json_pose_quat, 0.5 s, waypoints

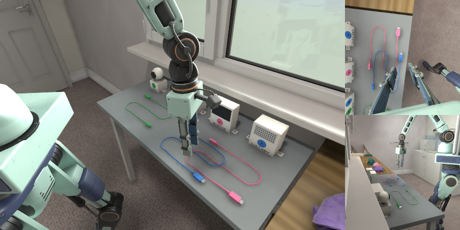R 454 84 156, 8 -7 -99, -44 -90 3, 40. Base. Camera 423 -321 578, -3 79 -61, 100 0 -5
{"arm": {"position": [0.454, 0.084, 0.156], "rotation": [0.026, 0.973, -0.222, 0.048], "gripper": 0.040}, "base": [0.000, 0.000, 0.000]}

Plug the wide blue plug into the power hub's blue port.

{"arm": {"position": [0.471, 0.077, 0.076], "rotation": [0.042, 0.914, -0.392, 0.093], "gripper": 0.036}}
